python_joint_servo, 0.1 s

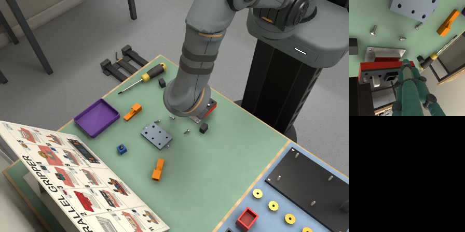R joints -13 12 46 116 -54 57 -45, 439 -102 90, -37 -47 -80, 87 -47 -12, 19. Torso joints 749. Base. Camera 840 297 809, -40 -42 -82, -69 72 -3
arm.servo_j([-0.219, 0.212, 0.809, 2.033, -0.934, 0.994, -0.784])
arm.gripper.move(0.019)
torso.move(0.749)
base.move(0.000, 0.000, 0.000)

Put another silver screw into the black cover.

arm.servo_j([-0.227, 0.162, 0.795, 2.100, -1.007, 0.938, -0.961])
